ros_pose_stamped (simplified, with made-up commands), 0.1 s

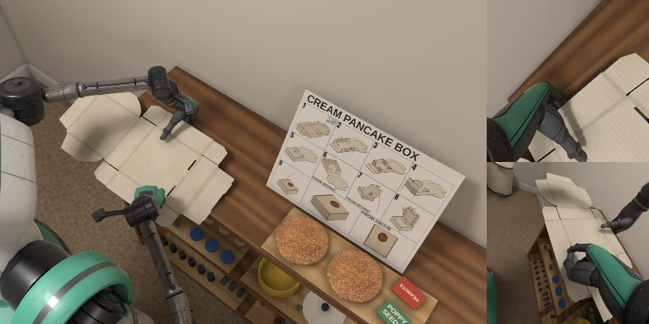R 368 21 762, 0 -1 -100, 71 71 -1, 0, tips 33 78 94, 29 110 121, 5 40 64, -10 38 59, -22 37 55. L 629 127 785, -31 3 -95, -94 10 31, 65, tips 14 28 116, 21 -52 124, 4 -54 125, -12 -57 121, -28 -98 106. Base. Camera 13 -578 1948, 45 35 -82, 61 -79 0
right_pose: {position: {x: 0.3675, y: 0.0212, z: 0.7617}, orientation: {x: -0.382, y: -0.924, z: 0.004, w: 0.001}}
right_gripper: {position: 0.0000}
right_thumb: {thumb_x: 0.0326, thumb_y: 0.0778, thumb_z: 0.0943}
right_index: {index_x: 0.0285, index_y: 0.1103, index_z: 0.1215}
right_middle: {middle_x: 0.0053, middle_y: 0.0397, middle_z: 0.0643}
right_ring: {ring_x: -0.0099, ring_y: 0.0380, ring_z: 0.0588}
right_little: {little_x: -0.0220, little_y: 0.0370, little_z: 0.0549}
left_pose: {position: {x: 0.6288, y: 0.1267, z: 0.7847}, orientation: {x: 0.661, y: -0.733, z: -0.117, w: 0.108}}
left_gripper: {position: 0.0654}
left_thumb: {thumb_x: 0.0137, thumb_y: 0.0276, thumb_z: 0.1159}
left_index: {index_x: 0.0211, index_y: -0.0517, index_z: 0.1245}
left_middle: {middle_x: 0.0036, middle_y: -0.0540, middle_z: 0.1254}
left_ring: {ring_x: -0.0121, ring_y: -0.0568, ring_z: 0.1214}
left_little: {little_x: -0.0282, little_y: -0.0977, little_z: 0.1058}
base: {forward: 0.0000, left: 0.0000, turn_left: 0.000}

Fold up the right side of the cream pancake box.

right_pose: {position: {x: 0.3711, y: 0.0220, z: 0.7784}, orientation: {x: -0.382, y: -0.924, z: 0.002, w: -0.001}}
right_middle: {middle_x: 0.0054, middle_y: 0.0398, middle_z: 0.0642}
right_ring: {ring_x: -0.0099, ring_y: 0.0381, ring_z: 0.0588}
right_little: {little_x: -0.0214, little_y: 0.0370, little_z: 0.0554}
left_pose: {position: {x: 0.6291, y: 0.1262, z: 0.7847}, orientation: {x: 0.661, y: -0.733, z: -0.117, w: 0.109}}
left_gripper: {position: 0.0656}
left_thumb: {thumb_x: 0.0137, thumb_y: 0.0278, thumb_z: 0.1158}
left_index: {index_x: 0.0211, index_y: -0.0516, index_z: 0.1245}
left_middle: {middle_x: 0.0036, middle_y: -0.0539, middle_z: 0.1254}
left_ring: {ring_x: -0.0121, ring_y: -0.0566, ring_z: 0.1213}
left_little: {little_x: -0.0281, little_y: -0.0994, little_z: 0.1052}
base: {forward: -0.0001, left: 0.0000, turn_left: 0.000}
